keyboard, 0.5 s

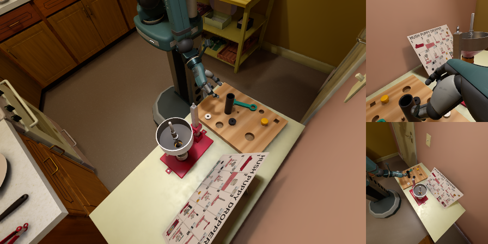R 82 602 521, 74 64 -21, -27 0 -96, 35, tips 15 12 124, 15 81 125, 6 43 75. Base. Camera 788, -10 85 52, 99 11 0

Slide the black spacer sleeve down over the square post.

> d10 f9 s2 q1 x1
